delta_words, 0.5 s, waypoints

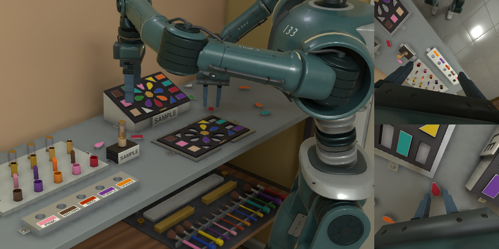R 111 803 1924, -1 100 -1, -100 -1 7, 31. L -113 547 1388, 0 100 0, -6 0 -100, 110. Base. Camera 1672, 1 42 91, 100 -3 0

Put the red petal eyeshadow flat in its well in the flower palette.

R down 13 near 1 close 9 L right 0 B500500500
